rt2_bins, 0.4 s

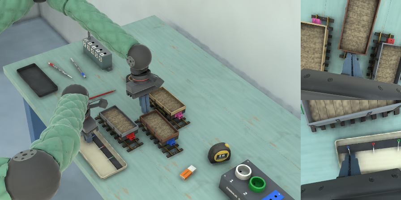R 603 276 18, 12 13 -98, 72 -69 0, 4. L 791 404 62, 16 -19 -97, -77 -64 0, 1. Camera 864 -788 1144, -4 75 -66, 99 9 5

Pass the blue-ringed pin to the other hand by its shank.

0 128 128 128 128 128 128 255 128 128 121 130 130 128 255
